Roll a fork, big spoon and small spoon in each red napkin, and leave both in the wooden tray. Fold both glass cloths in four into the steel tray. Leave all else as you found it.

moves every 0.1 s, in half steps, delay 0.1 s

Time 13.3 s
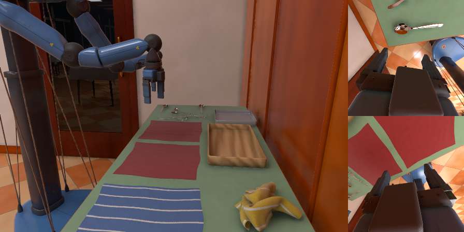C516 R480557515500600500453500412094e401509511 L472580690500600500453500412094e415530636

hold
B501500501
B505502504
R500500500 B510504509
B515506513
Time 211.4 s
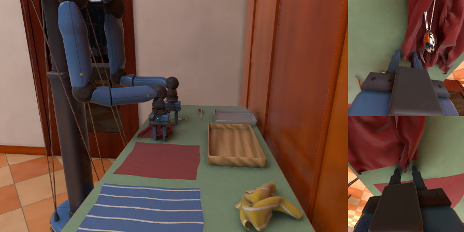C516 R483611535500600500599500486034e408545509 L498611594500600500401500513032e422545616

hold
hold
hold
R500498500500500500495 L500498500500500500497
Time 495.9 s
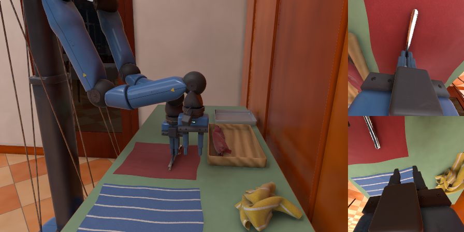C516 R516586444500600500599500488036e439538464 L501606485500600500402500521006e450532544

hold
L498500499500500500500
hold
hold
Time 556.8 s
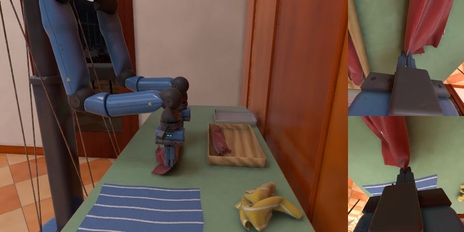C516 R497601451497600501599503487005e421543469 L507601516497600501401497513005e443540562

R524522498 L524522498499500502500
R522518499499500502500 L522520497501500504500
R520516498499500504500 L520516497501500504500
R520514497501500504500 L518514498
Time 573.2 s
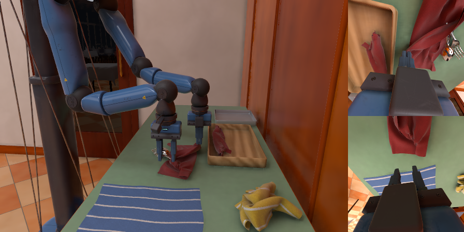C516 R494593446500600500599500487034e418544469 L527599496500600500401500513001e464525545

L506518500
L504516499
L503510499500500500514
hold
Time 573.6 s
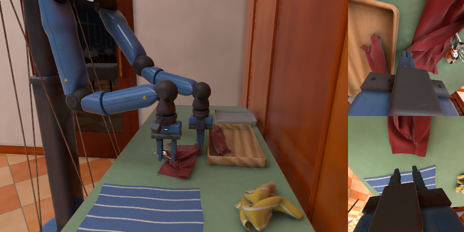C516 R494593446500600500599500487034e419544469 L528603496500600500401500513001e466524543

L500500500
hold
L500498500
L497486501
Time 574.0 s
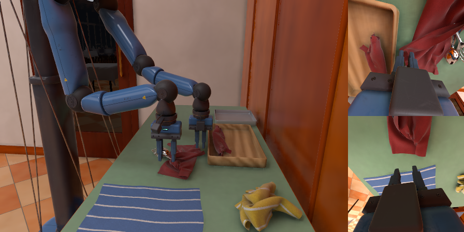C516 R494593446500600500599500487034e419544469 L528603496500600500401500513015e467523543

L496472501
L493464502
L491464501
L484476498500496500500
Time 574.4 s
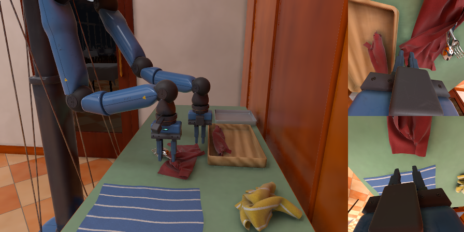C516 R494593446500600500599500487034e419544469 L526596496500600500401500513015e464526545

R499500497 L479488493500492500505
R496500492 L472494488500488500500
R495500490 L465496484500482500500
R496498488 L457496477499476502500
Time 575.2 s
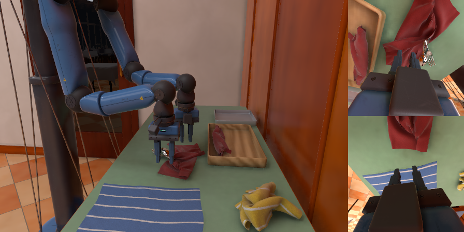C516 R492592441500600500599500487034e418544468 L509594487500600500402500481023e454531545

R494500487 L453498471500470500500
R494500487 L456498474499472502500
R494500487 L459498477499476502506
R495500490 L468498482500480500500
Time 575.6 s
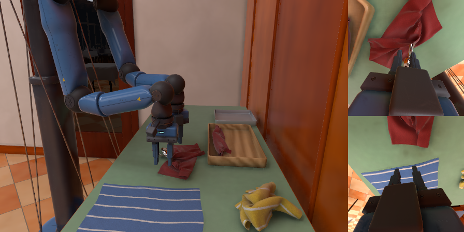C516 R491593438500600500599500487034e418544468 L500593481500600500408500460023e449532543

R498498495 L477498486500486500500
R499498497 L488500492
L496500499500498500500
hold
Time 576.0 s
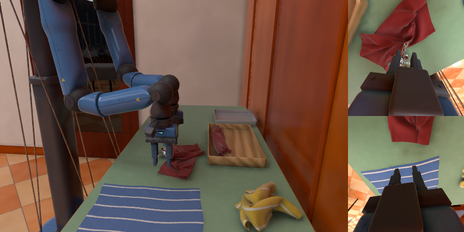C516 R491592437500600500599500487034e418544468 L496593479500600500411500454029e448533543

hold
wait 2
L499506502500494500500
L499516504500488500497
L497522508500482500500
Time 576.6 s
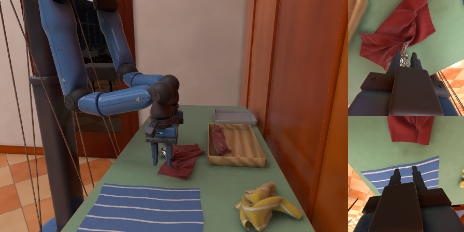C516 R491592437500600500599500487034e418544468 L496594480500600500413500451029e448533543

L497524509500478500500
L497528509500478500500
L497528509500480500495
L497526508498484499500
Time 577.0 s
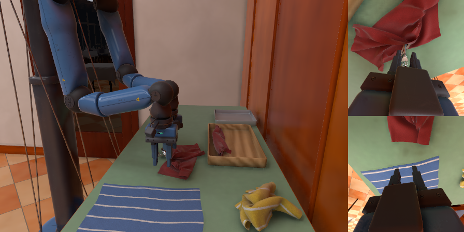C516 R491592437500600500599500487034e418544468 L496600482500600500422500438021e447534545

L498524506500490500500
L499520502500494500500
L500518500
L498516499
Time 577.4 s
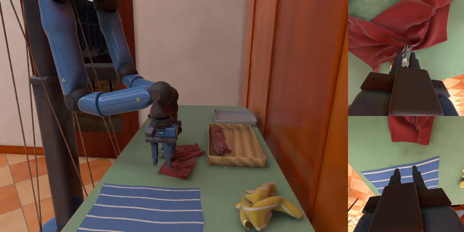C516 R491592437500600500599500487034e418544468 L495605483500600500427500432021e447534545

L498514499
L500512500
L500508500
L500504500
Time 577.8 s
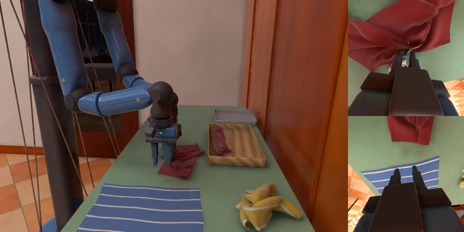C516 R491592437500600500599500487034e418544468 L495609483500600500427500432021e447533544

hold
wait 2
L500500500500500500494
hold
L500500500500500500494
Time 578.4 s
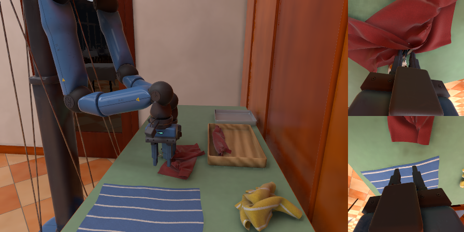C516 R491592437500600500599500487034e418544468 L495609483500600500427500432021e447533544

hold
hold
L500498500500500500494
hold
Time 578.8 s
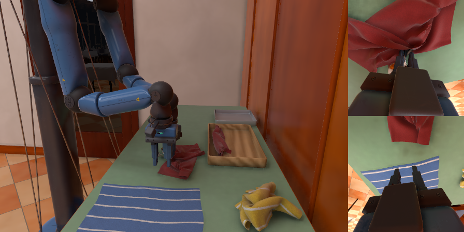C516 R491592437500600500599500487034e418544468 L495609483500600500427500432015e447533544

hold
L500500500500500500496
L500500500500500500497
L499500502500500500497
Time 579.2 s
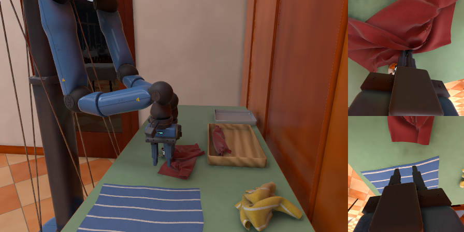C516 R491592437500600500599500487034e418544468 L495609483500600500427500432005e447533544

hold
hold
hold
L497492501500500500507
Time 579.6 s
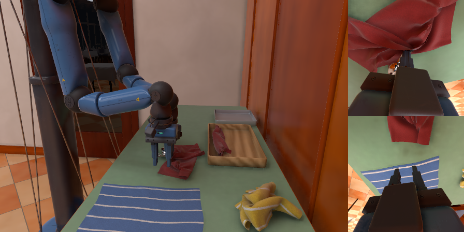C516 R491592437500600500599500487034e418544468 L495609483500600500427500432000e447533544

L497484501500500500510
L497478503
L496476505500500500512
L494478504
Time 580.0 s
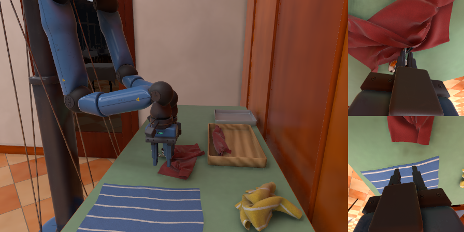C516 R491592437500600500599500487034e418544468 L495605483500600500427500432014e446534546

L494482506500500500504
L490486511
L484490516500500500505
L478494522
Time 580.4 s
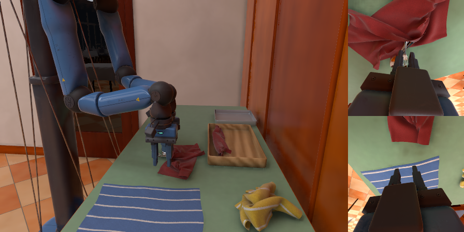C516 R491592437500600500599500487034e418544468 L493601485500600500426500432023e444536549

L474494527500500500504
L470496530
L471496528500500500504
L477496524
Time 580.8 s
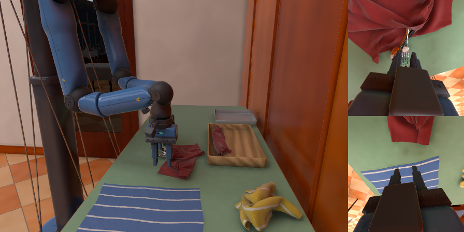C516 R491592437500600500599500487034e418544468 L488600490500600500426500432027e439539554

L483498517
L490500509
hold
hold
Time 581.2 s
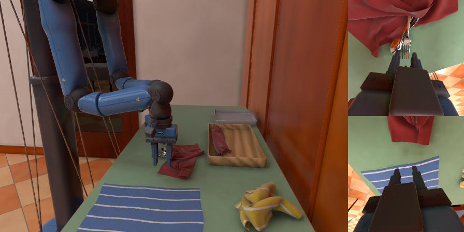C516 R491592437500600500599500487034e418544468 L484600494500600500426500432031e436541558

L495504502500498500500
L490510505500494500500
L487514508500492500500
L488516509500492500500
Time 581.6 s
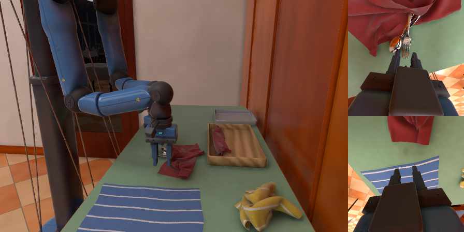C516 R491592437500600500599500487034e418544468 L482601495500600500429500430031e435541559

L489520507500494500500
L492522506500496500500
L495522502
L499522502500498500500
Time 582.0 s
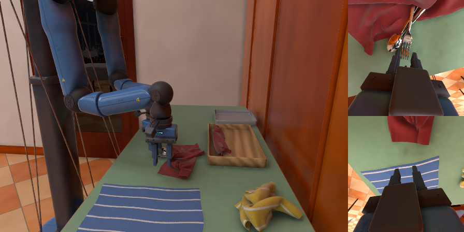C516 R491592437500600500599500487034e418544468 L480606496500600500431500427031e433542561

L500522500
L501518498
L500510500
hold
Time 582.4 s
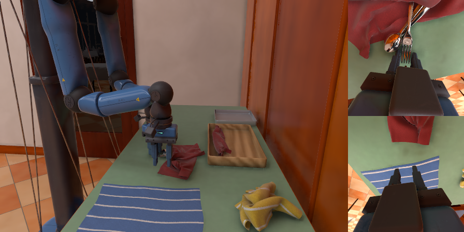C516 R491592437500600500599500487034e418544468 L480610496500600500432500427031e434542561

hold
hold
L500500500500500500492
hold
hold
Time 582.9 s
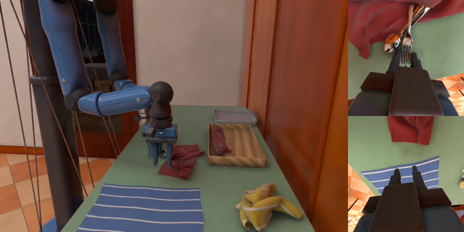C516 R491592437500600500599500487034e418544468 L480611496500600500432500427030e434542561

L499498502500500500492
hold
L500500500
hold
hold
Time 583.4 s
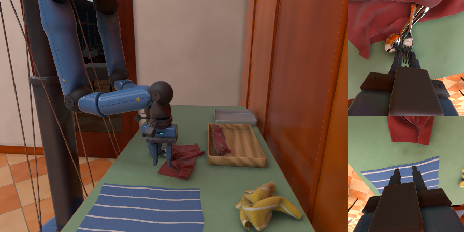C516 R491592437500600500599500487034e418544468 L480611497500600500432500427023e434542561

L497498501
L494496504
L491492507
L491492507
L490494509
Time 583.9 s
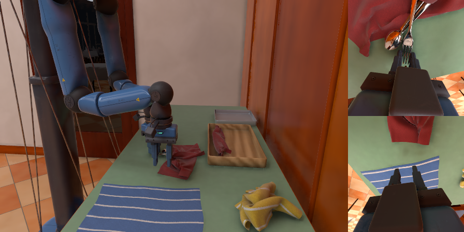C516 R491592437500600500599500487034e418544468 L479609498500600500432500427023e433542562

L488492511
L485492514
L481494517
L478496522
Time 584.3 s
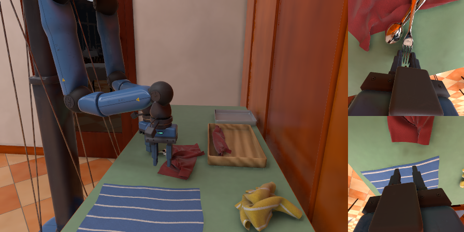C516 R491592437500600500599500487034e418544468 L476608500500600500432500427023e430543565

L474494525
L469494527
L467494529
L468494531
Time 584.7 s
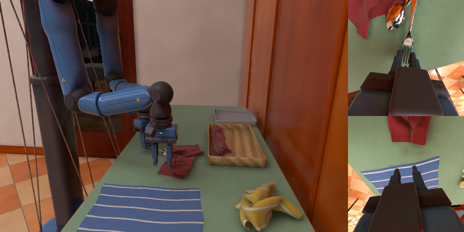C516 R491592437500600500599500487034e418544468 L470607506500600500432500427023e426544571

L469496529
L471496528
L474496525
L478498520
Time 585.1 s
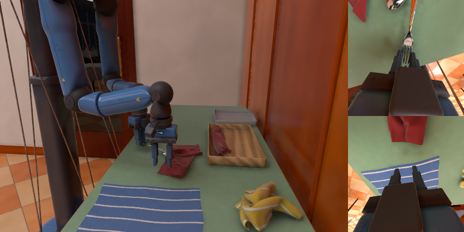C516 R491592437500600500599500487034e418544468 L462606513500600500432500427023e419545581

L485498514
L491498507
hold
hold
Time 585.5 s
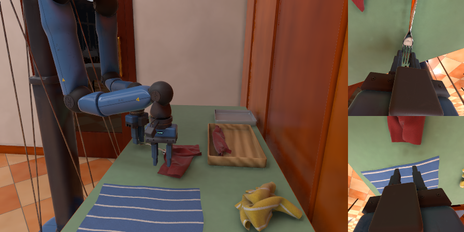C516 R491592437500600500599500487034e418544468 L460605515500600500432500427023e418545583

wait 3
L495500507500502500500
L493500513500504500500
L490500518500506500500
L488498521500506500500
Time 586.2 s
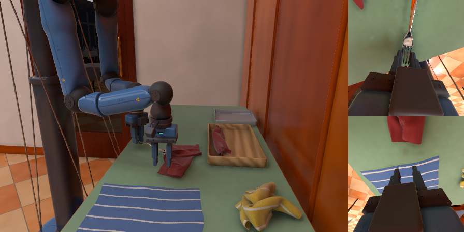C516 R491592437500600500599500487034e418544468 L459606516500600500431500428023e417545584

L487498525500508500500
L484500526500508500500
L486500523500506500500
L488500521500506500500
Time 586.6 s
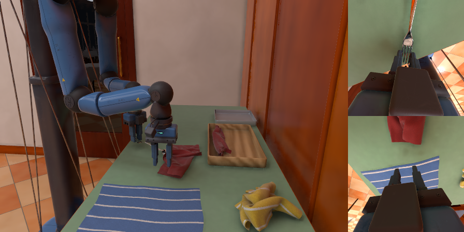C516 R491592437500600500599500487034e418544468 L457605522500600500427500432023e414544589

L490500518500506500500
L491500514500504500500
hold
hold
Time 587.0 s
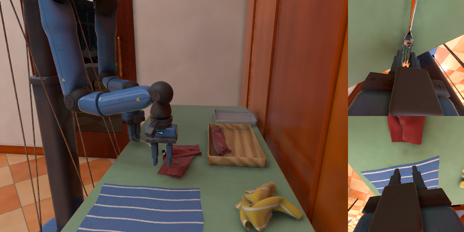C516 R491592437500600500599500487034e418544468 L454606526500600500424500435023e412543593

hold
L504494512500506500500
L507486522500514500500
L511482529500518500500
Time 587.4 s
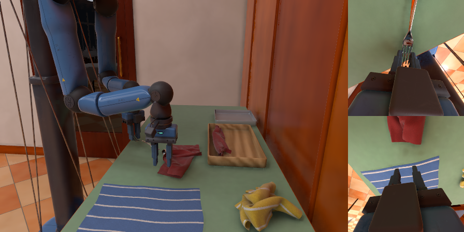C516 R491592437500600500599500487034e418544468 L455605527500600500422500437023e410543594

L513480534500520500500
L516484539501522498500
L516490544501522498500
L520494552500522500500
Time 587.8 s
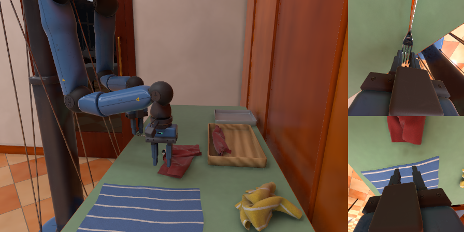C516 R491592437500600500599500487034e418544468 L458601535500600500413500451023e405542596

L524498557502524501500
L529500567503528499500
L532502579501530498500
L534502584501528498500
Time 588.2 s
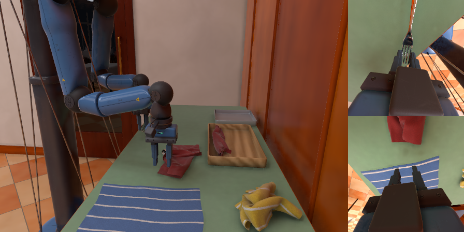C516 R491592437500600500599500487034e418544468 L464601549499600500405499470023e397540594

L537500587503528499500
L539500590503530499500
L537502587501528498500
L534504580503526499500
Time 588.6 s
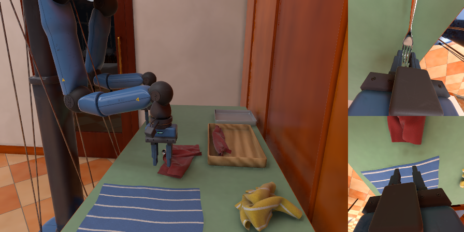C516 R491592437500600500599500487034e418544468 L471601566500600499401499489023e393540586

L532504573503524499500
L528502559503518499500
L520504545502512501500
L516512533502510501500
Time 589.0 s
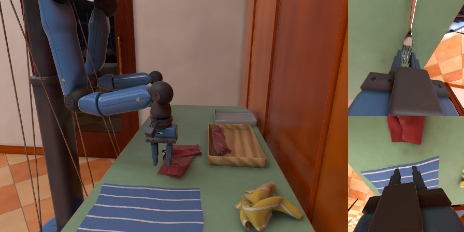C516 R491592437500600500599500487034e418544468 L478602583500600500400500507023e399542577

L513518524500508500500
L509522516
L506524513501502498500
L502522507
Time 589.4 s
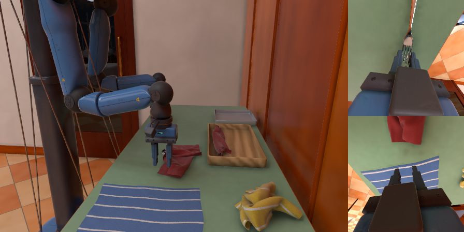C516 R491592437500600500599500487034e418544468 L480606588500600500401500512023e402543576

L499518502
L500514500
L501510498500500500517
hold
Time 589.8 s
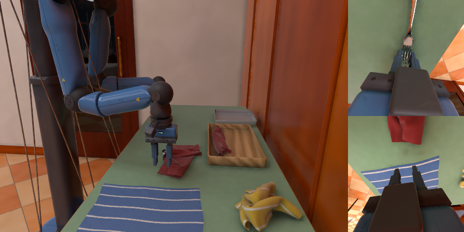C516 R491592437500600500599500487034e418544468 L480610589500600500401500513023e402543576

L500500500
hold
hold
hold
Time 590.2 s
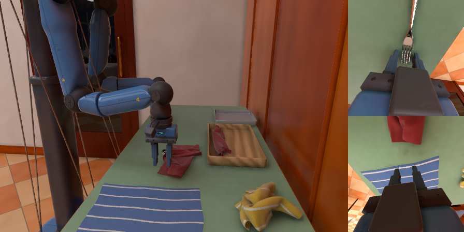C516 R491592437500600500599500487034e418544468 L481611589500600500401500513040e402543576

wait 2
L499484497
L499466496
L498454495
L498452493
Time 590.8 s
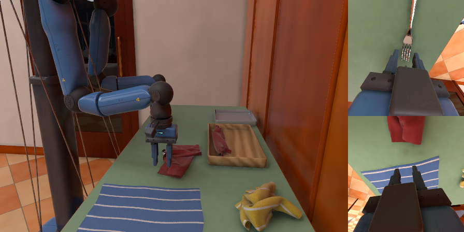C516 R491592437500600500599500487034e418544468 L480604588500600500401500513040e401543576

L499458491
L500470489
L500482483
L500492475499498502500
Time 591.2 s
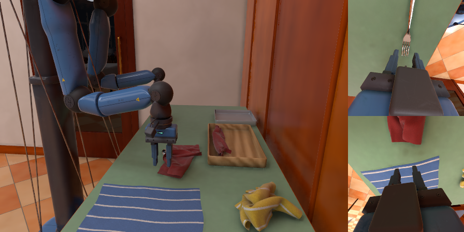C516 R491592437500600500599500487034e418544468 L480597586500600500401500513040e401543577

L505498461499496502500
L507498450500494500503
L507496437500492500500
L509498427498490499500
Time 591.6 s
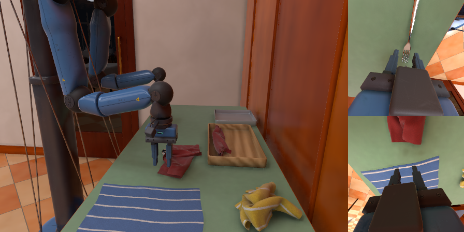C516 R491592437500600500599500487034e418544468 L481596574500600501400500508040e402543581

R499500502 L511498419498490499500
R500500506 L514498412498488499500
R500500513 L514498405498486499500
R500502519 L515498402498486499503
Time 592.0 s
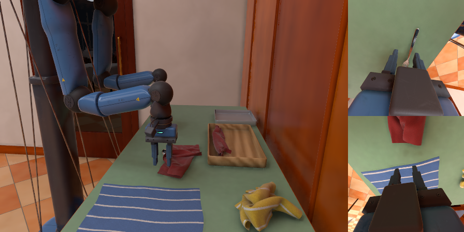C516 R491592438500600500599500487034e417544468 L484596557500600500400500500043e407544583

R498502523 L517498398497486501500
R500500525 L517498396499486502500
R501500528 L517498396500486500500
R500502530 L517498396498486499500
